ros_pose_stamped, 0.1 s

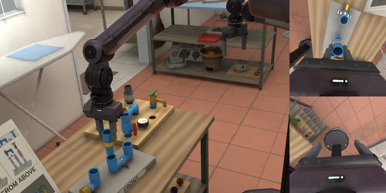R 371 -57 1014, 0 0 -100, 0 -100 0, 110. L 135 707 979, -1 1 -100, 83 56 0, 34. Base. Camera -760 1041 1588, 79 -42 -45, -51 -86 -8
right_pose: {position: {x: 0.3711, y: -0.0574, z: 1.0144}, orientation: {x: 1.000, y: 0.000, z: -0.001, w: 0.001}}
right_gripper: {position: 0.1100}
left_pose: {position: {x: 0.1353, y: 0.7072, z: 0.9790}, orientation: {x: -0.468, y: -0.884, z: -0.002, w: 0.008}}
left_gripper: {position: 0.0339}
base: {forward: 0.0000, left: 0.0000, turn_left: 0.000}

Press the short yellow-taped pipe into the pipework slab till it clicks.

right_pose: {position: {x: 0.3711, y: -0.0575, z: 1.0145}, orientation: {x: 1.000, y: 0.000, z: -0.001, w: 0.001}}
left_pose: {position: {x: 0.1358, y: 0.7065, z: 0.9657}, orientation: {x: -0.468, y: -0.884, z: -0.003, w: 0.007}}
left_gripper: {position: 0.0242}
base: {forward: 0.0000, left: 0.0001, turn_left: 0.000}
